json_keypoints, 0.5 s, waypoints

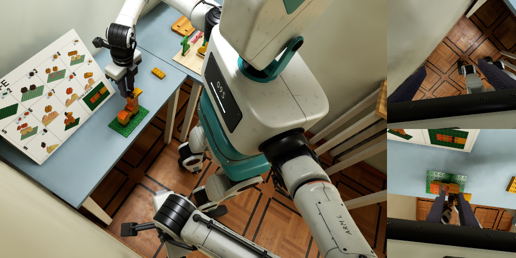R 352 -260 165, 0 0 -100, -77 -64 0, 29. L 355 261 235, 0 0 -100, 0 -100 0, 128. Base. Camera 412 307 927, -29 -40 -87, -93 33 16
{"right": {"points": [352.0, -259.8, 284.8, 371.4, -244.4, 164.8, 333.4, -275.9, 164.8]}, "left": {"points": [354.9, 261.1, 355.0, 355.2, 187.1, 235.0, 354.9, 335.1, 235.0]}, "base": [0.0, 0.0, 0.000]}

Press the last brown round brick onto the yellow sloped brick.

{"right": {"points": [321.2, -237.0, 364.7, 355.5, -208.2, 244.7, 286.6, -265.2, 244.7]}, "left": {"points": [354.8, 260.9, 354.7, 355.1, 186.9, 234.7, 354.8, 334.9, 234.7]}, "base": [-0.5, 0.0, 0.000]}
